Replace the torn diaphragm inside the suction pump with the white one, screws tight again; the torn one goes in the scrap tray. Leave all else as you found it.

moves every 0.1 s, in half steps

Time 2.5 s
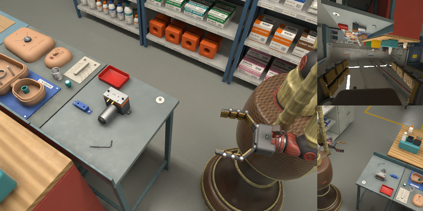C554 R550688355404507526475514404132e628585372

R501498502
B501501504
B503502513
B506504527
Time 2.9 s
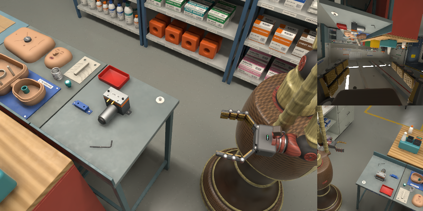C554 R550688353403507523478514403132e628585372

B509507540
B511509551
B513511561
B514512568
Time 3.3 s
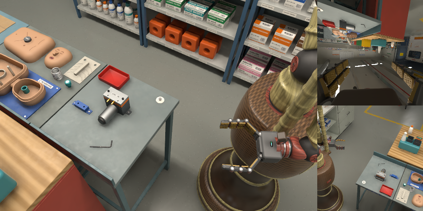C554 R551688341401507507494514401132e625585372

B516513573
B516514575
B516514575
B515513572
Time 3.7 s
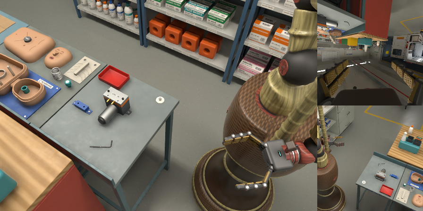C554 R555688324401508485516514402132e621585372

B514511566
B513510558
B511509548
B508507537
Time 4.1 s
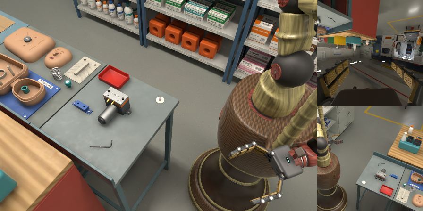C554 R561688313405508469532514406132e617585371

B505504524
B502501511
hold
hold
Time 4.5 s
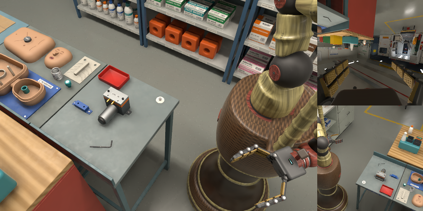C554 R563688312406507466535514407132e617585370

hold
hold
R529474482480510485500
R560450462461518470500
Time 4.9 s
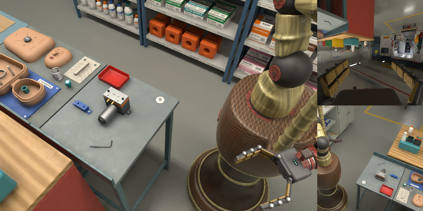C554 R566685309405511469531502405132e617584372

R577440459456524464500
R577444471457526463500
R580448485459526461500
R581450499463526460500
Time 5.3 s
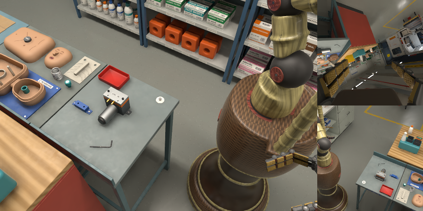C554 R581675304406527480512471405132e617576379

R584452515466528461500
R587454528470530460500
R587456541473530460500
R585456552476532460500
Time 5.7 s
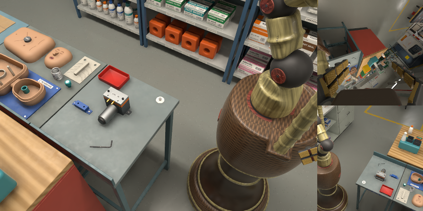C554 R602665310416553491477450417132e614571389

R584458563480534459500
R582458570484534461500
R580456577487534462500
R577456580489534460500
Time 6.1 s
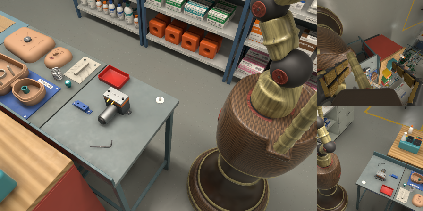C554 R619656325433575502444452433132e606567399

R572454583492536461500
R566454586494536461500
R559452586498534463500
R549450586498534466500
